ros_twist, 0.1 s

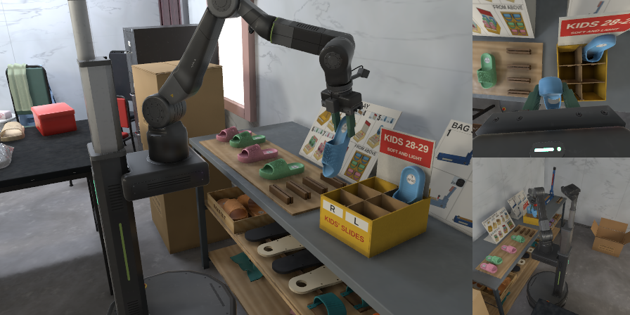R 470 -471 282, 25 8 -97, 16 -99 -5, 41. Base. Camera -251 -1360 621, 37 86 -35, 91 -40 -4

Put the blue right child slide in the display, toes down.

twist: {linear: {x: 0.004, y: -0.012, z: 0.005}, angular: {x: -0.05, y: 0.01, z: 0.02}}
gripper: {position: 0.036}
cmd_vel: {linear: {x: 0.000, y: 0.000}, angular: {z: 0.00}}
